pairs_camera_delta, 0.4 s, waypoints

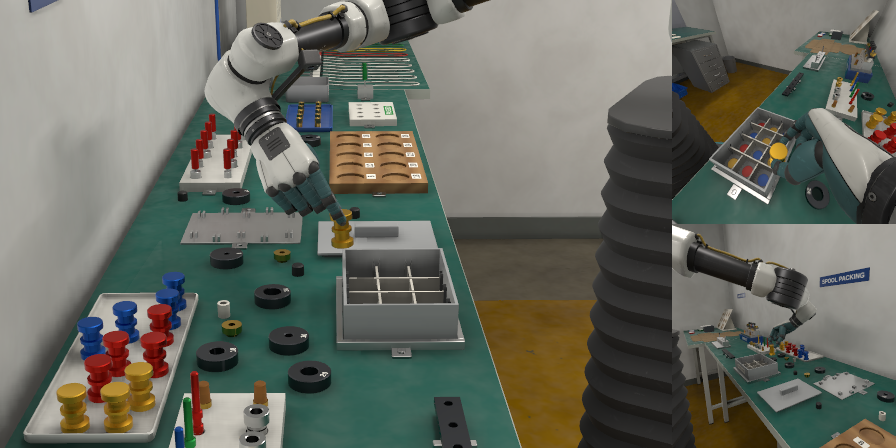R 0 -16 1249, 56 76 34, 13 32 -94, 14, tips 15 26 124, 16 65 125, 6 45 62, -10 43 56, -22 41 51. Base. Camera 551, 0 -94 -35

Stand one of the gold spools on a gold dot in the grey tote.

position x=+82 y=-9 z=+13 rotation rx=+0.3 ry=-25.3 rz=-10.7 grip=-14 thumb thumb_x=+1 thumb_y=+11 thumb_z=-3 index index_x=+1 index_y=-10 index_z=-3 middle middle_x=+0 middle_y=+0 middle_z=+0 ring ring_x=+0 ring_y=+0 ring_z=+0 little little_x=+0 little_y=+0 little_z=+0 | base forward=+0 left=+0 turn_left=+0.0
